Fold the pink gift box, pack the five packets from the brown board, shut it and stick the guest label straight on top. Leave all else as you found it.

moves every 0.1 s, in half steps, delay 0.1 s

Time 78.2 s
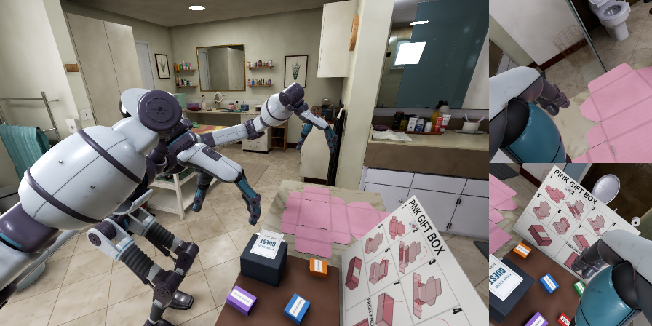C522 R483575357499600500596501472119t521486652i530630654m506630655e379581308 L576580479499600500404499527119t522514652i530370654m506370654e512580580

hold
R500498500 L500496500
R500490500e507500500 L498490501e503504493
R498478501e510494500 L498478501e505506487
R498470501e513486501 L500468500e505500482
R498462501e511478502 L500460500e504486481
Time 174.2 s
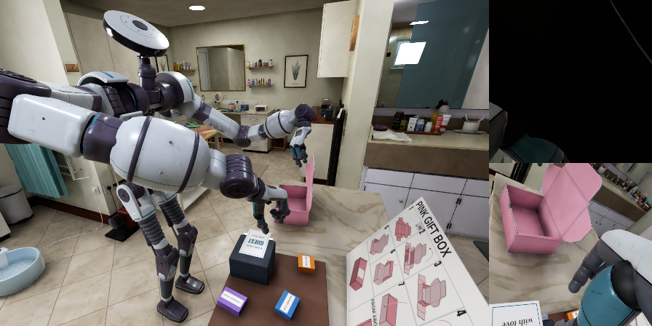C522 R516610388509600503581491558026t521526653i522590655m509554593e393510347 L570606504527594481566497575017t521468653i523416655m509446593e496595593

R501502502500500500500 L525490551484536491500
L523488547485536493500
L524488549485536493500e517466525
L522494539488528494500e514466527
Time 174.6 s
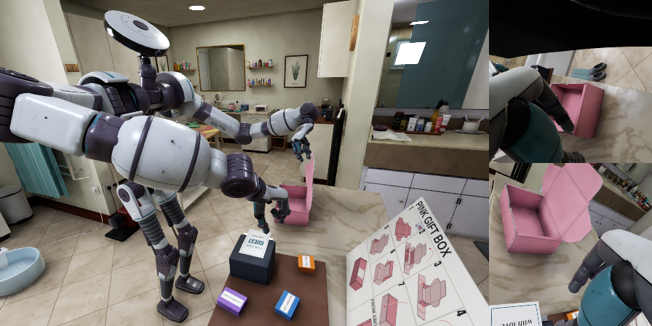C522 R517610388509600502581491558026t521526653i522590655m509554593e393510347 L575603515524589461584500554017t521468653i523416655m509446593e498590598

L513500523e508478519
L503500505
hold
hold
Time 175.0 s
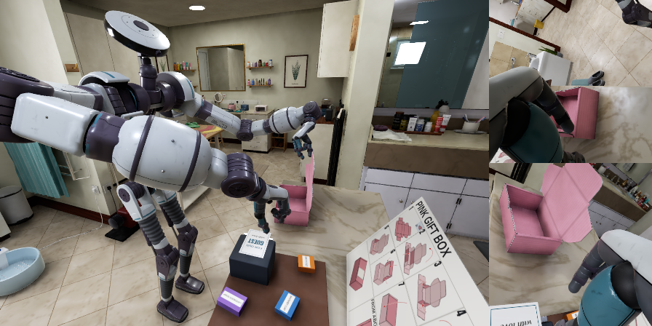C522 R517610388509600502581491558026t521526653i522590655m509554593e393510347 L577603518523587458587500549017t521468653i523416655m509446593e499587600

hold
hold
R498500501 L501502502
L501502502
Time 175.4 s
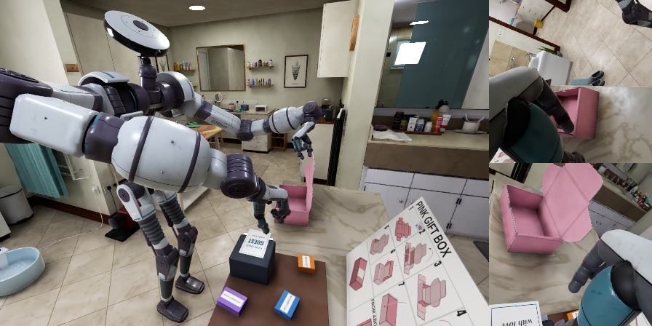C522 R517610388509600503581491558026t521526653i522590655m509554593e393510347 L577603517524588458587500549017t521468653i523416655m509446593e499587600

R497498499
hold
hold
hold
hold
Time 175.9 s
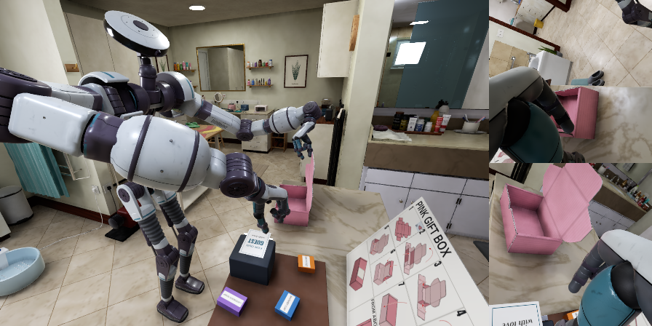C522 R516610388509600503581491558026t521526653i522590655m509554593e393510347 L577603518524588458587500549017t521468653i523416655m509446593e499587600

R501502502
R503500505502500499500
R508496509504500495500
R514492510504500492500
R519490514508502490500e502510499
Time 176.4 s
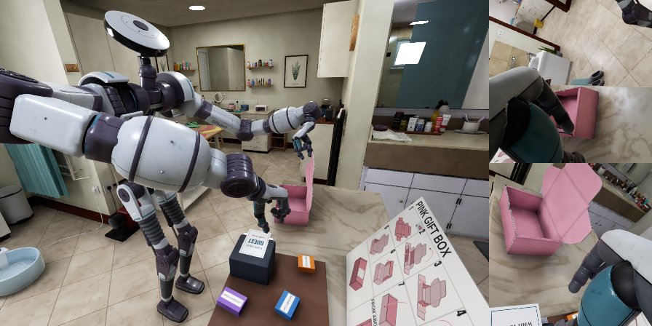C522 R517609389511599504581488558026t521526653i522590655m509554593e393511347 L577603518524588458587500549017t521468653i523416655m509446593e499587600

R526486516508502487500e502512499
R530484518510502486500e502518499
R535478519512502482500e498526497 L501500502
R539474517512504479500
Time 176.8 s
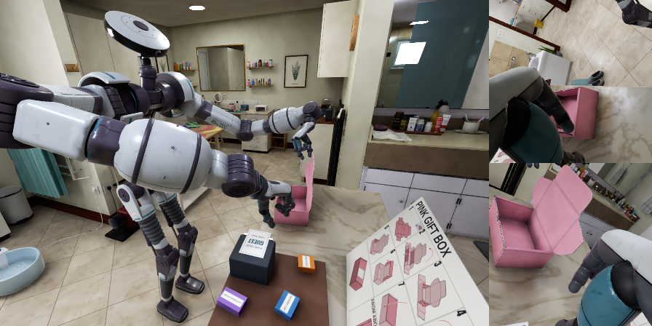C522 R522607392518598508580480557026t521526653i522590655m509554593e393513347 L577603518523588458587500549017t521468653i523416655m509446593e499587600

R539476514513508477500
R543468509513510477500e491538497
R544466504515512475500e491538497
R545462495513514474500e491542497
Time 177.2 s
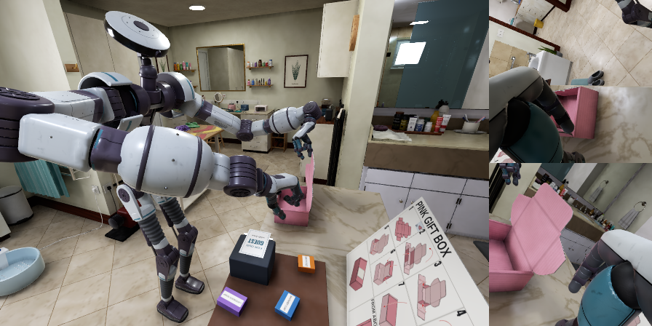C522 R531601395533593515579464550026t521526653i522590655m509554593e392519346 L577603518524588458587500549017t521468653i523416655m509446593e499587601

R543466485513518474500e488548496
R545462474511522473500
R540464463510526476500
R534472450510528479500
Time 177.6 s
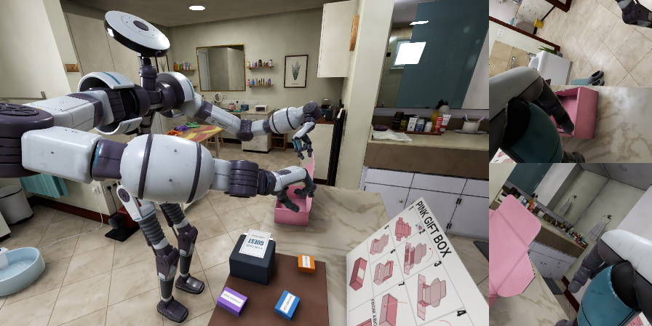C522 R541592393550585518576447538026t521526653i522590655m509554593e391526346 L577603518524588458587500549017t521468653i523416655m509446593e499587601

R528474439508532480500
R522478429506534484500e476552500
R514486422506536488500e474552501
R504498410505540494500e470554502
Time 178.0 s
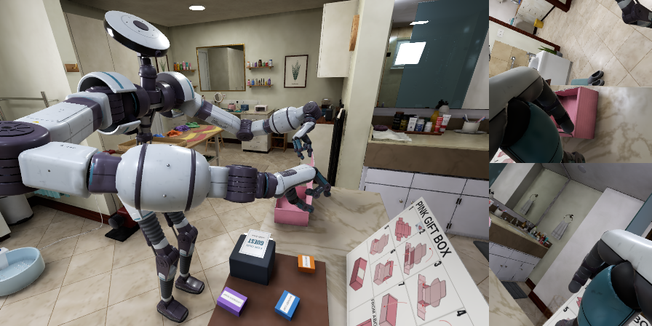C522 R548586382563577511574436519026t521526653i522590655m509554593e387535345 L577603518524588458587500549017t521468653i523416655m509446593e499587600

R494506402503540498500e468552503
R485512404502538503500e468548503
R476522402503536508500e468546503
R466532405504536512500e468544503
